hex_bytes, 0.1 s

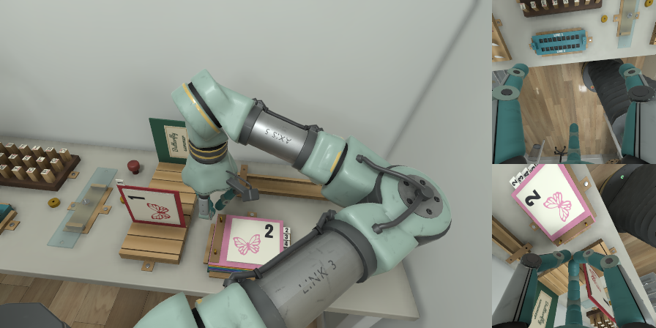R -43 450 321, 0 100 0, -94 0 -34, 4, tips 0 -14 144, 7 4 143, -7 4 143. L -608 267 290, 0 100 0, 95 0 32, 142, tips 0 82 147, 71 -41 147, -71 -41 147. Base. Camera 595, 4 71 70, 100 -5 0

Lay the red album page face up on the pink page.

7F77FE7747FF7FF727FFF80083E7EB7AD7D97D58567CC7D5800800800800800800000800800800800800800800800800800800800
